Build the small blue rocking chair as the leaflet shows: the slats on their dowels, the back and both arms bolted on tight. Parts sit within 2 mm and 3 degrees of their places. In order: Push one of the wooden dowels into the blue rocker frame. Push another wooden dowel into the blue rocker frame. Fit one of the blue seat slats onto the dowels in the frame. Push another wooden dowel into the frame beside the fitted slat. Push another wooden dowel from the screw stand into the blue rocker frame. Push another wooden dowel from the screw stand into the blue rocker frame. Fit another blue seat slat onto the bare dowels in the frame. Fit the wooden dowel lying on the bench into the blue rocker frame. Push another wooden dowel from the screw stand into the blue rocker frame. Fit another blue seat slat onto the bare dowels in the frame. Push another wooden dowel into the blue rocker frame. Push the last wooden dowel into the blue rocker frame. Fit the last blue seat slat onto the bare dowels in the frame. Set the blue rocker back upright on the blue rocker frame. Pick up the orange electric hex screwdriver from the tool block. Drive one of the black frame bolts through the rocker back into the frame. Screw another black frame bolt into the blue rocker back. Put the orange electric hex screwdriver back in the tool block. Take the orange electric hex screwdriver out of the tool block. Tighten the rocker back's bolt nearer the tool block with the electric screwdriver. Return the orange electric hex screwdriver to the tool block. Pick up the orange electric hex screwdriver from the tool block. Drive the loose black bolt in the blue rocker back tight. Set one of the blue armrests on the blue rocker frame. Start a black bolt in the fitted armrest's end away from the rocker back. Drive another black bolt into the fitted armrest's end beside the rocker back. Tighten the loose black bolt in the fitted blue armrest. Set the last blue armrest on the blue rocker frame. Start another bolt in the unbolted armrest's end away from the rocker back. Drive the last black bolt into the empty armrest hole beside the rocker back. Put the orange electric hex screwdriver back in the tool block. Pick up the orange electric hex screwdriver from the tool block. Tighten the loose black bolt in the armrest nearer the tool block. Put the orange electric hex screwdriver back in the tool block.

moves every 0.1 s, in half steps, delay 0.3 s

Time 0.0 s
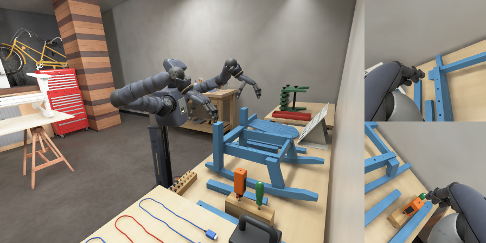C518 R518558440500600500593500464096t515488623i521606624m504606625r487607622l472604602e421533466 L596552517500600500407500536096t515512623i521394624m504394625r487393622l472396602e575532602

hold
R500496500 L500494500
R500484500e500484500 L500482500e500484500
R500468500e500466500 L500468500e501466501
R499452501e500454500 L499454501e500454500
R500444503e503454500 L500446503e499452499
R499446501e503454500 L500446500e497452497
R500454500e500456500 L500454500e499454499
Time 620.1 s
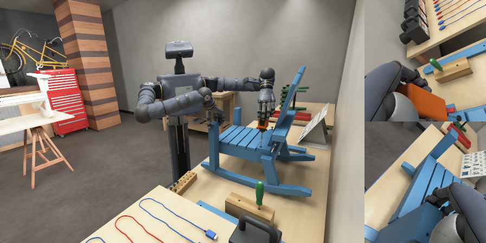C518 R538585491500600500563500578057t515510625i521582625m504583625r487576622l473577609e449552458 L593567462499600499539502592037t506480624i522432625m506427626r487424622l472432609e630541556

L500498500500466500500t523469491i498510497m498514496
L501498499500466500500
L501498499500476500500
hold
L501498501
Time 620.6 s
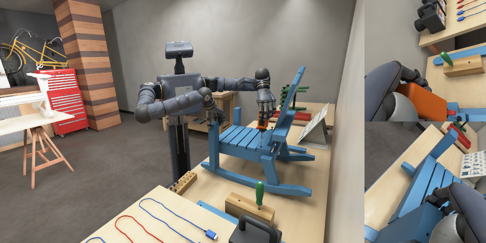C518 R538585491500600500563500578057t515510625i521582625m504583625r487576622l473577609e449552458 L593567461499600498516502599037t502480623i522432625m507424626r487426621l472432609e630541556

Lt526470492i498508498m496515495r500502500
L501498501500490500500
L501498501500482500500
L501498501500474500500
L500498500500470497500
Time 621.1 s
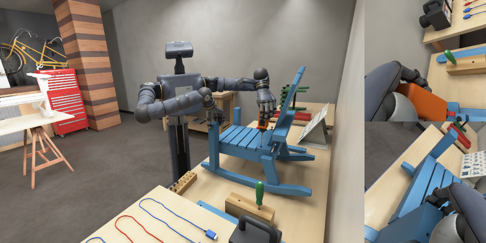C518 R538585491500600500563500578057t514510625i521582625m504583625r487576622l473577609e449552458 L593567461499600498513502599037t501480623i521432625m506423626r487426621l472432609e630541556

L500498500500472497500
L501498501500476500500
Rt505519498 L501498501500480500500t530473494i499505498r500503500
Lt530474495m496515496
L501498501501488499500i498504499
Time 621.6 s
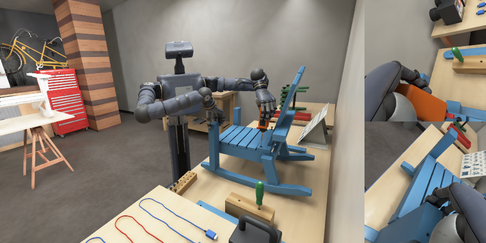C518 R538585491500600500563500578057t514510625i521582625m504583625r487576622l473577609e449552458 L593567461499600498498502600036t496479622i521434625m507423626r487426622l472432609e630541555

Lr500504499
L501498501501490499500
L500498503501502499500
L500498503501514499500
L501498504501522499500
L500498503500524500500
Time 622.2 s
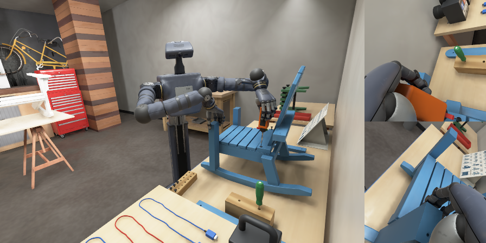C518 R538585491500600500563500578057t514510625i521582625m504583625r487576622l473577609e449552458 L593567461499600498497502600036t496479621i520434625m507423626r486427622l472432609e630541555

L500498503500524500500i499507498m498516495r500502500e503494508
L500498503499524499500t526469492i499510498m498517495
L500498503499526499500t525466489i499513496m499518494r500501500
L500500503500524500500t523463487i499515495m499518494r501502500
L499500501500514500500t521464487i499516495
